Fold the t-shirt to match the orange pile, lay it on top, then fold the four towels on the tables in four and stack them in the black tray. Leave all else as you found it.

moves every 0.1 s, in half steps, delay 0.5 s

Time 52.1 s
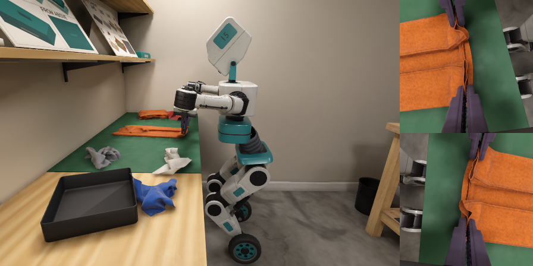C517 R480601602488596476401490507004e498545692 L477601569492596526599510493004e485534477

R469468501503500504500 L469466503500500504500
R474476501503500504500 L474476501e502484505
R486486501 L486488501
R495496502499500502500
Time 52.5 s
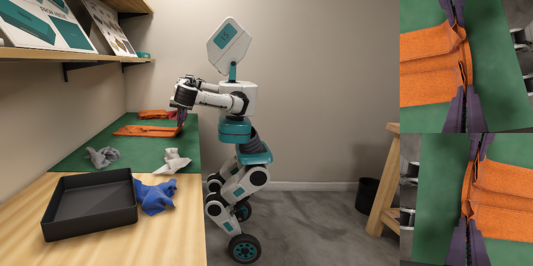C517 R473589603486596476401487507004e497540690 L470589570489596526599513493004e486530478

L500500500501500503500
hold
hold
hold
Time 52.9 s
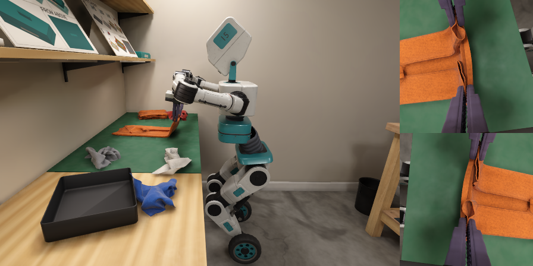C517 R466581603484596477401485507004e496537688 L464582570487596526599515493004e486527479

hold
hold
R490490501499500502500 L488490500
R478482502500500504500 L478480502499500502500
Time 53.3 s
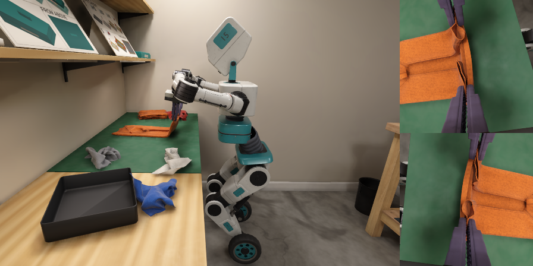C517 R465581603483596477402484507004e496537688 L463581570486596526598516493004e486526479

R471476502502500505500 L471476502500500504500
R467474502502500505500 L467474502499500506500
R461474501501500507500 L460474503501500507500
R455476502501500507500 L454474504501500507500
R450474504501500507500e496486491 L448474503501500507500
R445474504500500509500e495484488 L443476503500500509500
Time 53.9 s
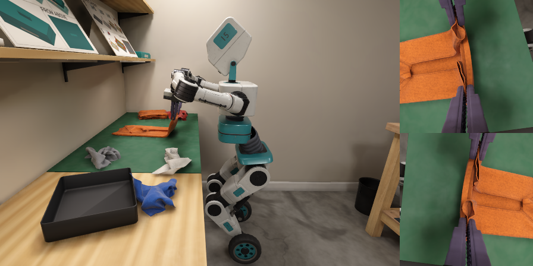C517 R464579603482595476402483507004e496536688 L461580570486595526598516493004e486526480

R438478504500500509500e493490487 L438478504500500509500
R432482503501502510500 L434482504501500510500
R428486506500502512500 L428486506501498510500
R426488505500500512500 L426490505500498512500
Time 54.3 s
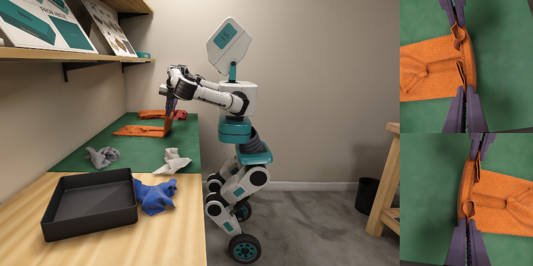C517 R455573604478595477403479507004e494534686 L452573571481595526597521493004e485524482

R423494507500500512500 L424494505500500512500
R419498505502500513500 L422498504500500512500
R419502505501500514500 L419504505502500513500
R419508505499500513500 L417508504502500513500
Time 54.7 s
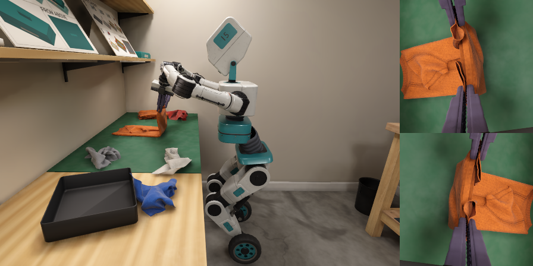C517 R441569605472593477404473507004e493531682 L439568572476593526596527493004e483523486

R419514505500500512500 L419514505500500512500
R421520506500500512500 L421518506500500512500
R424524505500500512500 L424524505500500512500
R426530505500502512500 L426528505502500513500
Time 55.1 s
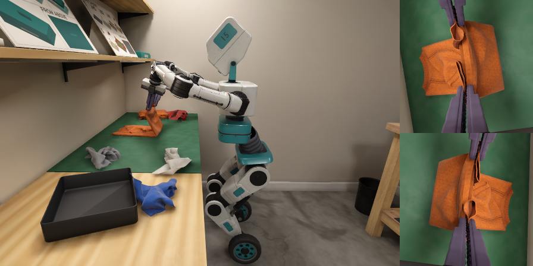C517 R427567606466591478406467507004e490531678 L424567573470591527594533493004e480524492

R429534504500502512500 L429534504500498512500
R434536504500500512500 L434538504501498510500
R440540505501500510500 L440540505501500510500
R445542504501500510500 L445542504501500510500
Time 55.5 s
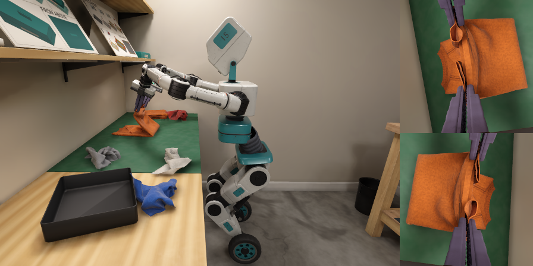C517 R409569607459588478409459506004e487534672 L407569574463589527591541493004e476527499

R451542502 L450542504501500507500
R455542502500500504500 L455542502500500504500
R461544504 L461542504
R466542504501502503500 L467542502501500503500
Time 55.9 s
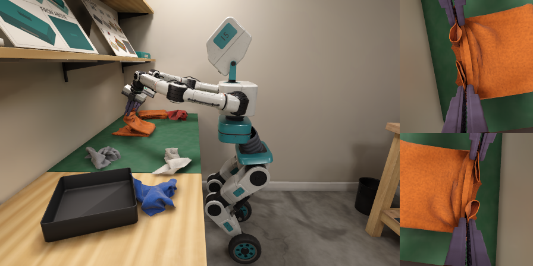C517 R392577608451585479413452506004e483538665 L389577576455585528588548494004e473532506

R471540502 L472540500
R477536501 L477538501
R481536501499500502500 L480536503
R483532502 L483532502499498502500
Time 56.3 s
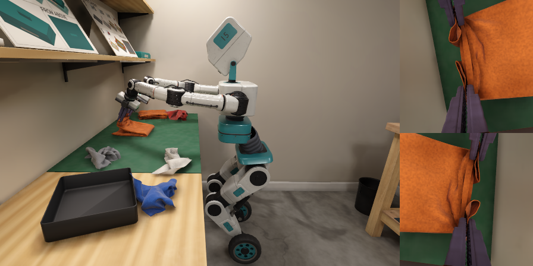C517 R381586609448583479415448506004e481543658 L378587576452583528585552494004e471538513

R486528501 L487528499
R489524499 L491524500
R493514501 L493514501
L497504501
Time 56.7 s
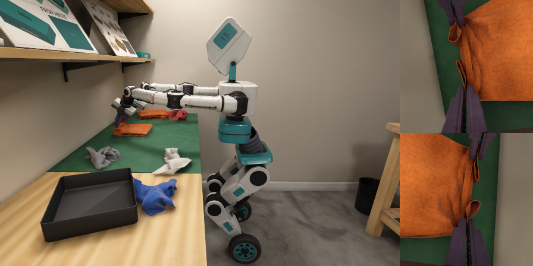C517 R375594609447582479415447506004e480546651 L372595576451582528585552494004e471544521

hold
hold
hold
hold
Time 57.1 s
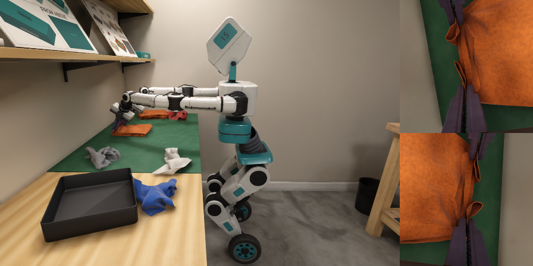C517 R371602610447582479415447506004e479549645 L369602577450582528585553494004e471547526

hold
R500502500500500500510 L500502500500500500510
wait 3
R500500500
L500500500
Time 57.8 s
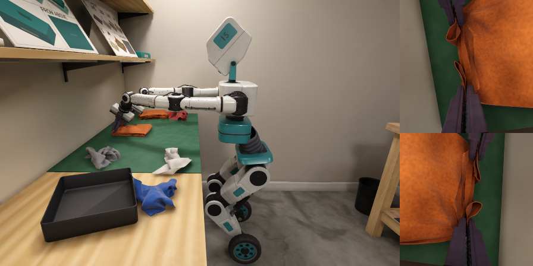C517 R371602610447582479416447506004e479549645 L369603577450582528585553494004e471547527

R497500501 L497500501
R493500501501500503500 L493500501501500503500
R488498500502500505510 L489500503502502505510
R488500500501500507500 L487500502501502507500
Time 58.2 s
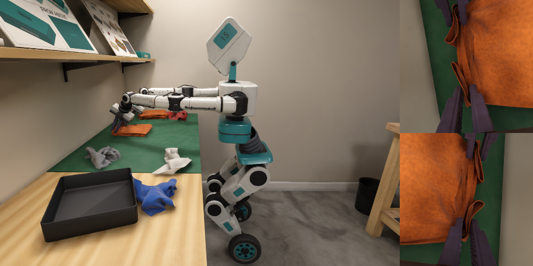C517 R371602610447582479416447506014e479549645 L369603577450582528585553494014e471547527

R488500500501500507517 L489500503500500504508
R490498501502500505500 L492498502500500504500
R494494499500500504503 L495496502502500505500
R496486500500500504500 L494486499502500505500
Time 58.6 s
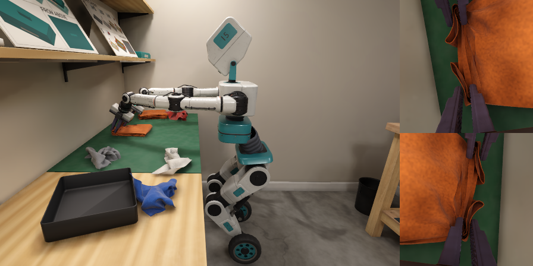C517 R370602610446582479416446506014e479549644 L368602577450582528584554495014e471548528

R496478503500500504500 L494478499500500504505
R496472503500500504500 L496472500500500504500
R499470502503496504504 L501472498
R507472504508490498500 L508474493499500497500
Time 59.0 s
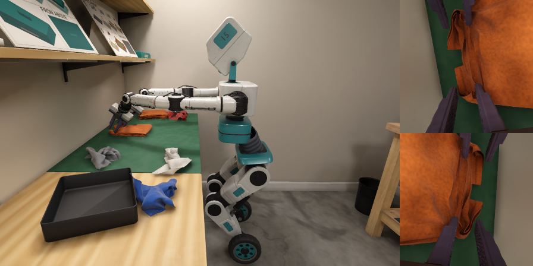C517 R368602610442579480419442506031e479550645 L366602577446579529582557494031e471548528

R519474511513486493500 L518476487498500492500
R534472517515484490500 L533474482499500490500
R547472526515484490500 L549474475499498490500
R559470530517482491500 L561476468497498489500
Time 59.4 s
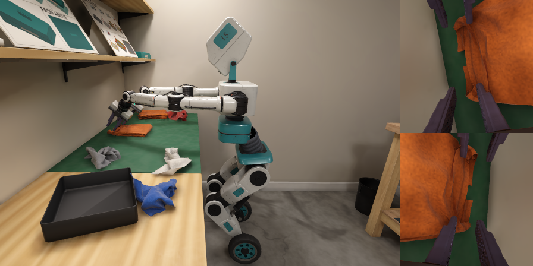C517 R367597610440577480421439505037e479549647 L365597577443577529579560494036e471546525

R571472537517482491503 L571476464497500489503e513470420
R579474539515482490500 L578478459497500489500e518470418
R584474542515484490505 L584480456498500487500e524474420
R586478546516484488500 L587482455498500487500
